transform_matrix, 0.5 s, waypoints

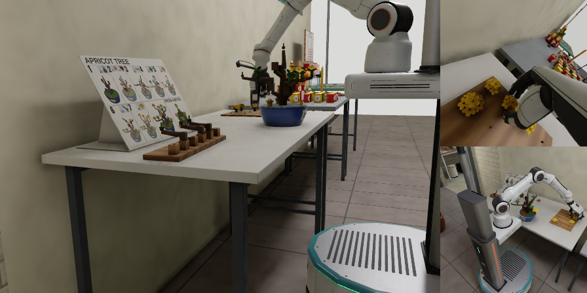R 687 -424 782, 6 3 -100, 30 -95 -1, 49, tips 22 31 177, 33 101 178, 9 101 178, -14 57 94, -30 56 85. Base. Camera 70 1471 945, 39 -90 -19, -92 -39 -2
matrix: 0.952 0.301 0.057 0.687 0.300 -0.954 0.025 -0.424 0.062 -0.007 -0.998 0.782; gripper: 0.049; thumb: 0.022 0.031 0.177; index: 0.033 0.101 0.178; middle: 0.009 0.101 0.178; ring: -0.014 0.057 0.094; little: -0.030 0.056 0.085
base: 0.000 0.000 0.000

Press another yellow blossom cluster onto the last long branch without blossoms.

matrix: 0.954 0.293 0.056 0.688 0.292 -0.956 0.025 -0.424 0.061 -0.008 -0.998 0.780; gripper: 0.031; thumb: 0.023 0.044 0.174; index: 0.033 0.095 0.177; middle: 0.009 0.095 0.176; ring: -0.014 0.057 0.090; little: -0.029 0.056 0.081
